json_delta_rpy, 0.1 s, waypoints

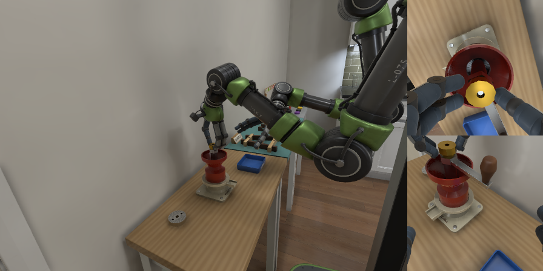R 427 -77 177, 70 42 -57, 59 -80 13, 126, tips 0 -75 146, 12 74 147, -12 74 147. L 522 51 192, 0 0 -100, 79 -61 0, 30, tips 0 28 145, 12 -20 146, -12 -19 146. Camera 314 666 462, 35 -87 -34, -94 -34 -8

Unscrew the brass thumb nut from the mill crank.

{"right": {"position": {"x": 0.3, "y": 0.3, "z": 0.1}}, "left": {"position": {"x": -9.1, "y": 7.5, "z": -0.7}, "rotation": {"roll": 0.1, "pitch": 0.1, "yaw": -0.1}, "grip": 0.43, "thumb": {"thumb_x": 0.0, "thumb_y": 14.6, "thumb_z": -0.6}, "index": {"index_x": 0.0, "index_y": -18.0, "index_z": 0.0}, "middle": {"middle_x": 0.0, "middle_y": -18.5, "middle_z": 0.0}}}
